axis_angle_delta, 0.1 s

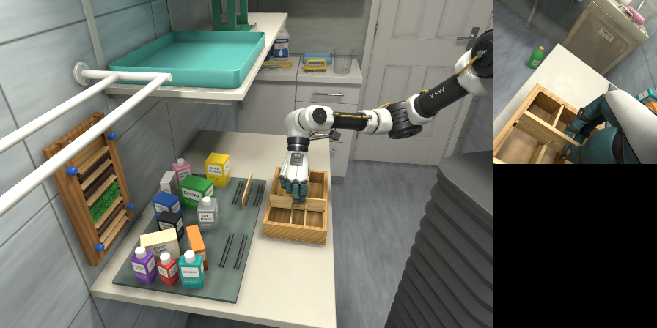R 392 -306 91, -1 6 -100, 38 92 5, 0, tips 15 39 124, 24 54 125, 6 55 125, -10 42 56, -22 41 51. Base. Camera 657 422 696, -13 -83 -54, -99 17 -2

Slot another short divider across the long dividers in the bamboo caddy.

position: -0.1 0.1 -0.2; rotation: -0.49 -0.87 -0.01 0.8; gripper: 0.0; thumb: 0.2 1.3 -0.5; index: -0.2 -0.7 -0.3; middle: 0.0 -0.6 -0.3; ring: 0.0 0.0 0.0; little: 0.0 0.0 0.0
